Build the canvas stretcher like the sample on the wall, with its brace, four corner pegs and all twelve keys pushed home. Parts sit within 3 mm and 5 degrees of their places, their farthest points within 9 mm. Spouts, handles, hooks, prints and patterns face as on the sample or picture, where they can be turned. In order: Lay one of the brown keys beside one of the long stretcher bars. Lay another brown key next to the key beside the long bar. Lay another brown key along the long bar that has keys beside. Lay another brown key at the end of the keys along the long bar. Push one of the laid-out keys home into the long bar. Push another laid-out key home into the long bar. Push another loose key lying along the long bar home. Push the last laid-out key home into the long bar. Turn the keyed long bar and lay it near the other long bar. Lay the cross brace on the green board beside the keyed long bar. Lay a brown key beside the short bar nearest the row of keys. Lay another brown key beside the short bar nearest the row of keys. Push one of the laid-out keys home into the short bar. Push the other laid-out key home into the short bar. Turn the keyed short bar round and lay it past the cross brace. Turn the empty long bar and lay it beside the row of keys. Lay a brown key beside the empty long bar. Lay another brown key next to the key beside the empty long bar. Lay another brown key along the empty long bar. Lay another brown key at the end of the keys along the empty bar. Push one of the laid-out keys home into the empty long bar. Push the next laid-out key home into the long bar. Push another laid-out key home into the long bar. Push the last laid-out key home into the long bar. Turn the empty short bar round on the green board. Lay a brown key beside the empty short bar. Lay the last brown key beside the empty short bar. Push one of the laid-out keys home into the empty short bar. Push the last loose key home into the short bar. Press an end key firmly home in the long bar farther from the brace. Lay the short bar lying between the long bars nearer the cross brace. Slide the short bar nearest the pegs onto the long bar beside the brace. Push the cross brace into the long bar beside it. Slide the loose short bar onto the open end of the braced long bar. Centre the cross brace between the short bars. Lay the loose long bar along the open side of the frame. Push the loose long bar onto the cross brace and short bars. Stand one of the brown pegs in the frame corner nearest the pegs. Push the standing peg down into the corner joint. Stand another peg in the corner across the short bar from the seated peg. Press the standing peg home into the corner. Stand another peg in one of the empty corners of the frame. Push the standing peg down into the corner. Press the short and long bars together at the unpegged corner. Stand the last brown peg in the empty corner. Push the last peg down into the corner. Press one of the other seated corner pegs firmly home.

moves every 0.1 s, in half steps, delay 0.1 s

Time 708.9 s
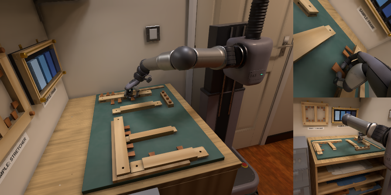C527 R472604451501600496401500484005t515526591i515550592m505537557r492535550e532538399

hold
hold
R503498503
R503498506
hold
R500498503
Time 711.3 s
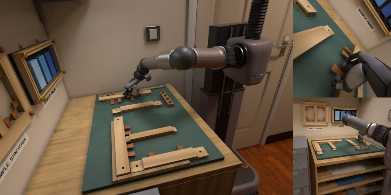C527 R472601452501600496401500484015t514520591i514559592m505537562r492534555e532538399

R466448522500498500500
R434456543503496500500t500501500i500499500
R408472562503496500500t500503499i500497499r500500499
R393486570504496502500t500502500i500498500r500500501
R392494571504496502500t500502499i500498499r500499500
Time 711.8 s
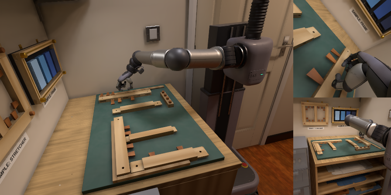C527 R458594460501600498402501482012t514522590i514557591m505537562r492534555e525542410

R396500567504496502500t499500500i500499500r500500501
R416512557503496503500t500501499i500498499r500500499
R438524542t500502499i500497499m500500497r500500498
R463534525t500499500i500500501m500500501r500500501
R481538512t500499501m500500501r500500501
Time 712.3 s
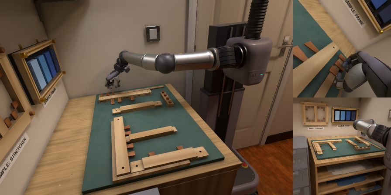C527 R442597471501600500402501480010t514524589i515555591m505537561r492534554e518551428

R493528504501500501500i500502501
R499516499i500501500
R501504499
hold
hold
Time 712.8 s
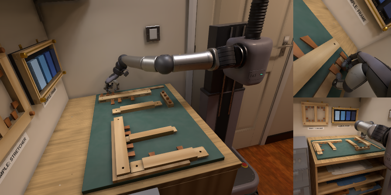C527 R441601472500600500402500480012t514523591i514557592m505537562r492534556e518552430

R503508497
R504518496
R504522496
R503520497
R503514497
hold
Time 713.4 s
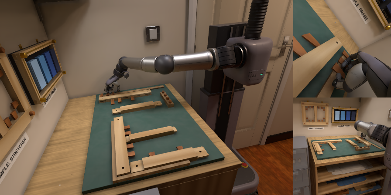C527 R441604471500600500402500480012t514523591i514557592m505537562r492534556e518552430

hold
Rt500504500i500496500
Rt500505500
Ri500495500
Ri500496501
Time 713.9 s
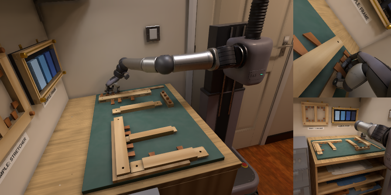C527 R441605471500600500402500480007t514525591i515554591m505537562r492534556e518552430

Rt500497500i500499500
R503500500500500500500t500500499i500498499m500500499r500500499
Rm500500497r500500497
Rt501503499i501497499
Rm500500497
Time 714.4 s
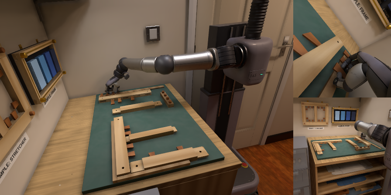C527 R441605471500600500402500480006t514526590i515552591m505537560r492534554e518552430

Rm500500497r500500498
Ri500497499r500500498
Rm500500498
Rr500501498
R503488500
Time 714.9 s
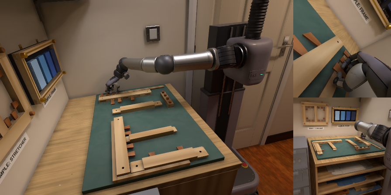C527 R441605471500600500402500480005t515526590i515551591m505537556r492534551e518552430

R503468500
R515448492
R538434479t500503499
R567440464
R592458452
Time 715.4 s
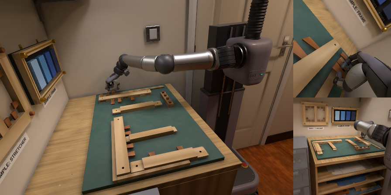C527 R443599471500600500402500480005t515526590i515551591m505537556r492535550e519550427

R610480443
R621494440
R624500437501502499500e559450404
R624500437
R613504443
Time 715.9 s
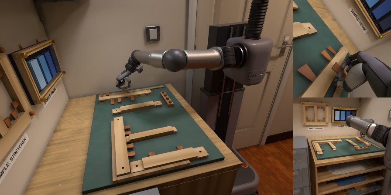C527 R463594460499600500402499480005t515526590i515551591m505537556r492535550e527541407

R597510453
R573524464
R546538477
R525546488499500499500
R512548495
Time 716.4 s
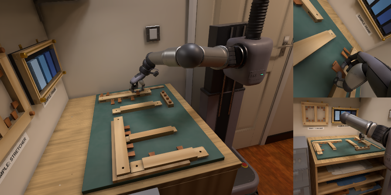C527 R481597451499600501402499481005t515526590i515551591m505537556r492535550e537535395

R506540497
hold
hold
hold
hold
